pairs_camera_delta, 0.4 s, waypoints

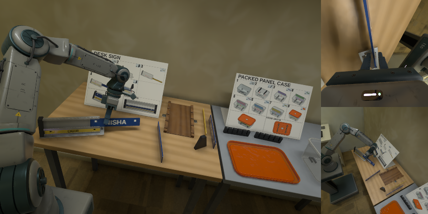R -250 62 870, -32 93 19, 25 27 -93, 22. Camera 1496, 14 -81 -57

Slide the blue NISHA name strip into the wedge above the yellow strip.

position x=+152 y=+1 z=+40 rotation rx=-1.0 ry=-1.6 rz=+4.9
